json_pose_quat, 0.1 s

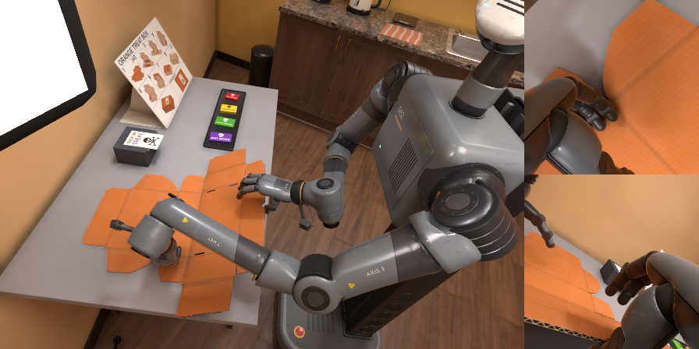R 431 -7 123, 45 -14 -88, 84 -27 48, 60, tips 17 8 123, 27 85 125, 6 85 124, -16 85 121. L 650 97 51, 1 -87 -50, 0 -50 87, 59, tips 17 -9 124, 27 -85 125, 6 -85 125, -16 -85 121. Base. Camera 446 526 804, -4 -69 -73, -99 -8 12
{"right": {"position": [0.431, -0.007, 0.123], "rotation": [0.199, 0.782, 0.573, 0.145], "gripper": 0.060, "thumb": [0.017, 0.008, 0.123], "index": [0.027, 0.085, 0.125], "middle": [0.006, 0.085, 0.124], "ring": [-0.016, 0.085, 0.121]}, "left": {"position": [0.650, 0.097, 0.051], "rotation": [0.501, 0.865, 0.001, 0.002], "gripper": 0.059, "thumb": [0.017, -0.009, 0.124], "index": [0.027, -0.085, 0.125], "middle": [0.006, -0.085, 0.125], "ring": [-0.016, -0.085, 0.121]}, "base": [0.000, 0.000, 0.000]}

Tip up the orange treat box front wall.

{"right": {"position": [0.434, -0.005, 0.122], "rotation": [0.198, 0.782, 0.573, 0.144], "thumb": [0.017, 0.009, 0.123], "middle": [0.006, 0.085, 0.125]}, "left": {"position": [0.650, 0.099, 0.041], "rotation": [0.506, 0.862, 0.001, 0.001], "gripper": 0.070, "middle": [0.006, -0.107, 0.124]}, "base": [0.000, 0.000, -0.001]}
